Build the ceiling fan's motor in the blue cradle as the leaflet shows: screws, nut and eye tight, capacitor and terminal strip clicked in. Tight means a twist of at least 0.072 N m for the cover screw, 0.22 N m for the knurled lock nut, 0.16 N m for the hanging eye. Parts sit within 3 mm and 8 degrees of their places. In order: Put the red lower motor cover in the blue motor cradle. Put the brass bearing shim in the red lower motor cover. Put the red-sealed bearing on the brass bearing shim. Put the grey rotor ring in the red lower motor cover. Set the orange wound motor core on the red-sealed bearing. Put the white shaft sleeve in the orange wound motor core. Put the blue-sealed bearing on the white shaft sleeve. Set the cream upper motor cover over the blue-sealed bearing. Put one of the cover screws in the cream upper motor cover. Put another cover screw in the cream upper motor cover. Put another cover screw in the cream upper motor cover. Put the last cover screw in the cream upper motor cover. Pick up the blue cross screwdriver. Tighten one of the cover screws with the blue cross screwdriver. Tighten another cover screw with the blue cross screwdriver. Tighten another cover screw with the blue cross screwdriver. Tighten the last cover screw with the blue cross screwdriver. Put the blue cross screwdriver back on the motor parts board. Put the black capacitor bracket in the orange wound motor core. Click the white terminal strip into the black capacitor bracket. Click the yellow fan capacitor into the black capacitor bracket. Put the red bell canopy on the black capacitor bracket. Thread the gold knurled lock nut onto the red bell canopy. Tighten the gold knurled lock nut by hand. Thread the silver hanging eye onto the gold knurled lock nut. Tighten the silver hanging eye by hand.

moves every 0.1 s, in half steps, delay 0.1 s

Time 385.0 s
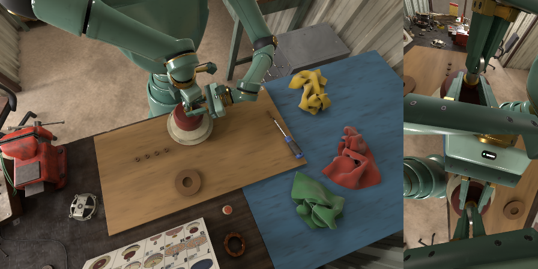C568 R490647341502600501557500418008e427553343 L487654341406532486485499599031e567652414

hold
R496500502500490500534
R496500502500448500500
R498500502500402500500
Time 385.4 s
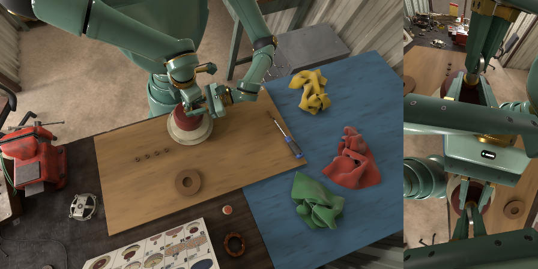C568 R489647341501600501568500427041e427554342 L487654341406531486485499599031e567653414

R500500500500382500500
R500498500498376500500
R500498502498376500500
R500498502500378500500
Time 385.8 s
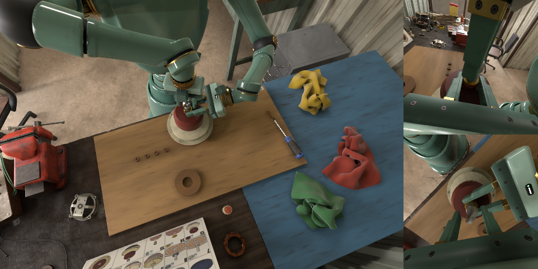C568 R489647340501600500600499495042e423562336 L487654341406531486485499599031e567653414

R500500500500378500500
R500500500500376500500
R500500502500378500500
R500500502500376500500
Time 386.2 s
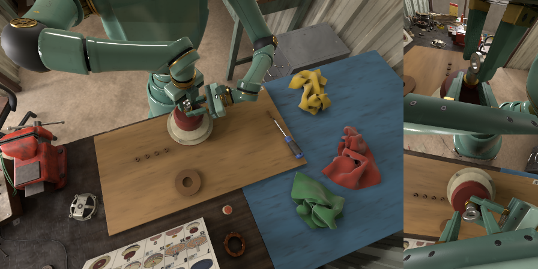C568 R489647340501600501566499575042e420572331 L487654341406531486485499599031e567652414

R500498502500378498500
R500498502500378498500
R500500502498376500500
R500500500498394500465
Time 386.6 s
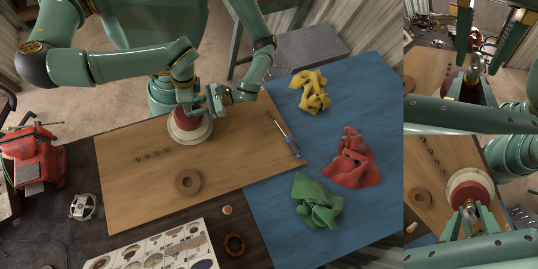C568 R489647341501600501483499598042e418583328 L487654341406531486485499599031e567652414

R500500500500476500500
R500500502500564500500
R498500502500610500500
R498500502500620502500
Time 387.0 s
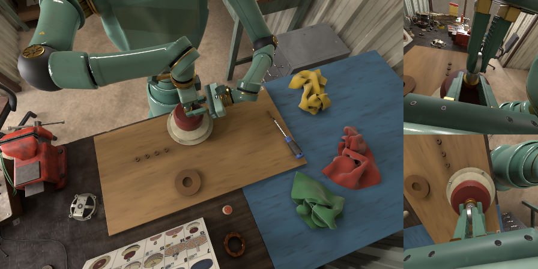C568 R489647340501600501483499599008e418585327 L487654341406531486485499599031e567652414

R498500502500620502497
R498500502500620502504
R498500502500620500500
R498500502502620500500
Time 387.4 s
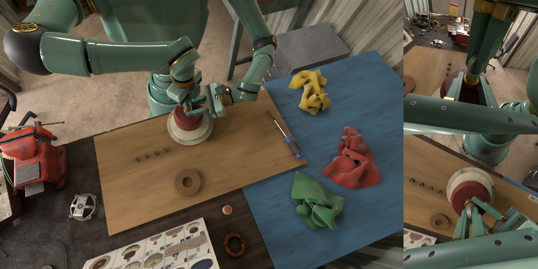C568 R490647341501600500572499569008e420572331 L487654341406532486485499599031e567652414

R498500502502620502500
R498500502500618502500
R498502502500618502500
R498502502500618502500
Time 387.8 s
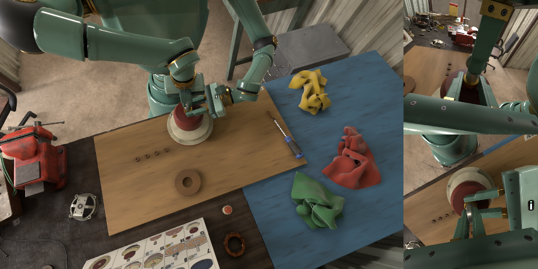C568 R490647341501600500600499500008e422564335 L487654341406531486485499599031e567652414

R498502502502620502500
R498502500500616502500
R498502502500592502500
R496502502500572500500
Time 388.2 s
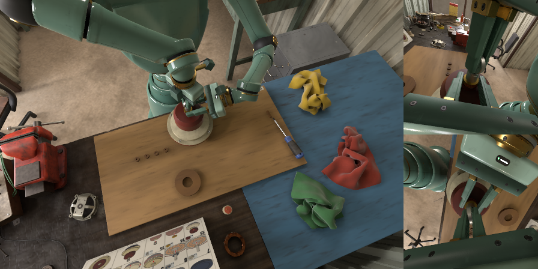C568 R490647341501600501567500426008e427555341 L487654341406531486485499599031e567652414

R496502502500560502500
R498502500500554502500
R498502500500534502500
hold
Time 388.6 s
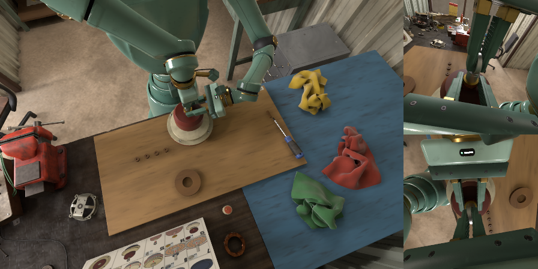C568 R490647341501600501531500405008e431548348 L487654341406531486485499599031e567652414

hold
R498500500500500500500
hold
hold
hold
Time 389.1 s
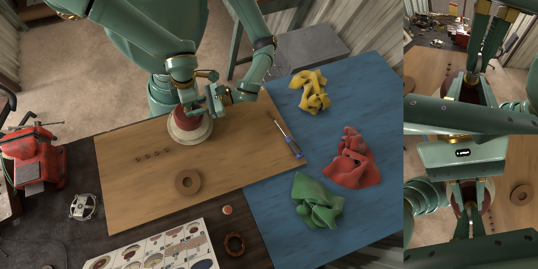C568 R490647341501600501529500404008e433547350 L487654341406531486485499599031e567652414

hold
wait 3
R500500502500500500527 L500500500500500500539
hold
hold
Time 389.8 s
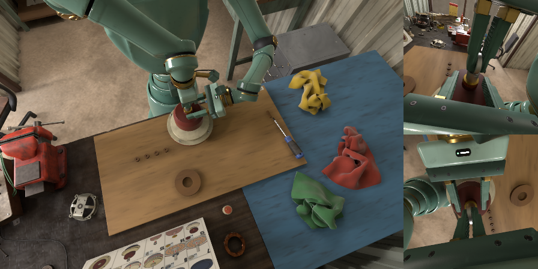C568 R490647341501600501530500404008e433547350 L487654341406531486485499599064e567652414

hold
hold
hold
R500498500 L500498502
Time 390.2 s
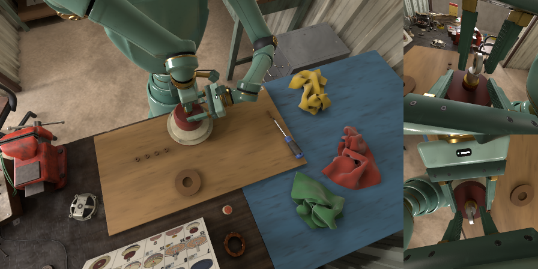C568 R490647341501600501530500404035e433547350 L487654341406531486485499599070e567652414

R498484500 L512494504
R498462500500502502505 L534488507
R488444490 L560478510
R473432477500500500509 L585470515
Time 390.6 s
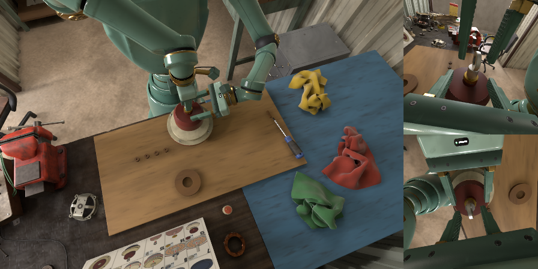C568 R489642340501600501529500404040e431545351 L492653342406532486485499599070e569651415

R451444458 L595466517
R430470440500500500508e423504473 L595466517
R422492433 L580472513
R424496433500500502503e421524465 L558480510
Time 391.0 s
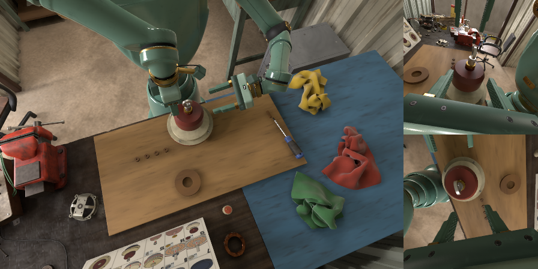C568 R478633330501600501529500404057e418542350 L512646345406532485484499599070e578644421

R436496444e433526470 L532488507
R453498460 L512494504
R473500477
R490498490
